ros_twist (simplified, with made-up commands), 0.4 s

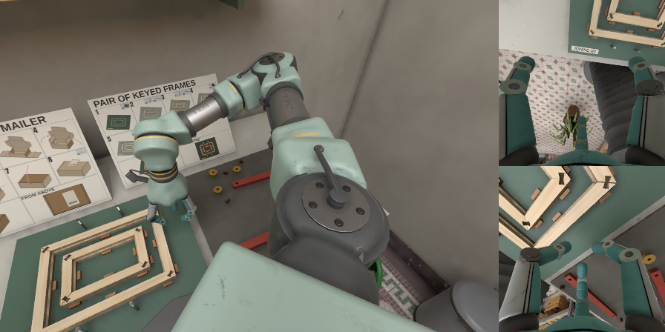R 382 -311 100, 4 6 -100, -32 -94 -8, 36, tips 0 -27 147, 22 14 146, -22 13 146. L 444 86 279, 0 0 -100, 0 -100 0, 142, tips 0 82 147, 71 -41 147, -71 -41 147. Base. Head -65 44. Camera 60 -76 619, 30 -65 -70, -91 -42 0

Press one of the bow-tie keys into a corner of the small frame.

right_twist: {linear: {x: -0.069, y: -0.151, z: 0.000}, angular: {x: -0.08, y: 0.00, z: 1.23}}
right_gripper: {position: 0.038}
right_thumb: {thumb_x: 0.000, thumb_y: 0.000, thumb_z: 0.000}
right_index: {index_x: 0.000, index_y: 0.000, index_z: 0.000}
right_middle: {middle_x: 0.000, middle_y: 0.000, middle_z: 0.000}
left_twist: {linear: {x: -0.001, y: -0.001, z: 0.000}, angular: {x: 0.00, y: 0.00, z: 0.00}}
left_gripper: {position: 0.142}
left_thumb: {thumb_x: 0.000, thumb_y: 0.000, thumb_z: 0.000}
left_index: {index_x: 0.000, index_y: 0.000, index_z: 0.000}
left_middle: {middle_x: 0.000, middle_y: 0.000, middle_z: 0.000}
cmd_vel: {linear: {x: 0.000, y: 0.000}, angular: {z: 0.000}}
head: {pan: 0.00, tilt: 0.00}
